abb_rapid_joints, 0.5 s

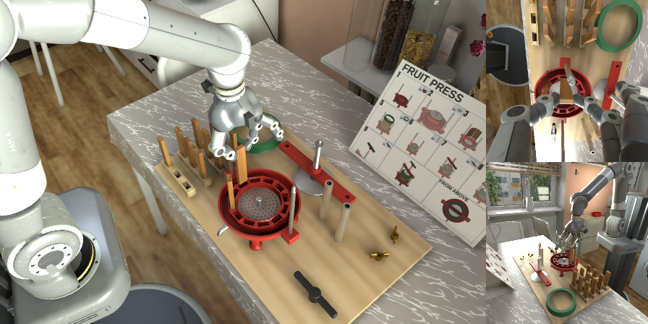R joints -14 7 0 120 -16 59 -14, 490 105 226, 6 1 -100, 97 21 7, 20, tips 0 -24 175, 30 96 176, 0 19 177, -30 96 175. Torso joints 706. Camera 265 -472 899, 24 60 -76, 90 -42 -5
MoveAbsJ [-14.1,6.5,-0.4,119.6,-15.8,58.5,-14.2], vmax, fine, tool0;
g_MoveTo 19.5;
Set_thumb [0.0,-23.7,174.9];
Set_index [30.3,96.0,175.6];
Set_middle [0.0,19.1,177.3];
Set_ring [-30.3,95.8,175.4];
Set_torso [706.4];

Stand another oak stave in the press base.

MoveAbsJ [-14.2,6.6,-0.4,120.2,-15.5,57.3,-13.4], vmax, fine, tool0;
g_MoveTo 4.8;
Set_thumb [0.0,-5.4,168.2];
Set_index [30.3,95.6,175.8];
Set_middle [0.0,-8.0,165.3];
Set_ring [-30.3,95.3,175.6];
